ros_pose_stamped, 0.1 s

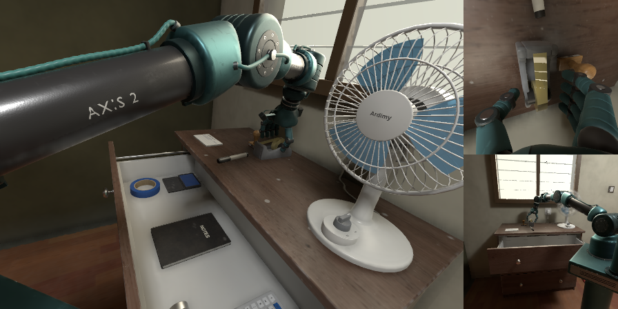R 816 -267 267, 30 12 -95, 68 67 30, 72, tips 0 -48 145, 35 43 146, 12 43 146, -12 43 146, -35 43 146. Camera 25 -274 513, 90 20 -39, 26 -96 12
pose: {position: {x: 0.8163, y: -0.2665, z: 0.2665}, orientation: {x: 0.391, y: 0.905, z: 0.117, w: 0.116}}
gripper: {position: 0.0719}
thumb: {thumb_x: 0.0000, thumb_y: -0.0476, thumb_z: 0.1446}
index: {index_x: 0.0345, index_y: 0.0425, index_z: 0.1464}
middle: {middle_x: 0.0115, middle_y: 0.0425, middle_z: 0.1464}
ring: {ring_x: -0.0115, ring_y: 0.0425, ring_z: 0.1464}
little: {little_x: -0.0345, little_y: 0.0425, little_z: 0.1464}

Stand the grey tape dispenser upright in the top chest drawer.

pose: {position: {x: 0.8162, y: -0.2666, z: 0.2435}, orientation: {x: 0.397, y: 0.904, z: 0.116, w: 0.107}}
gripper: {position: 0.0652}
thumb: {thumb_x: 0.0000, thumb_y: -0.0446, thumb_z: 0.1446}
index: {index_x: 0.0345, index_y: 0.0375, index_z: 0.1464}
middle: {middle_x: 0.0115, middle_y: 0.0375, middle_z: 0.1464}
ring: {ring_x: -0.0115, ring_y: 0.0375, ring_z: 0.1464}
little: {little_x: -0.0345, little_y: 0.0375, little_z: 0.1464}
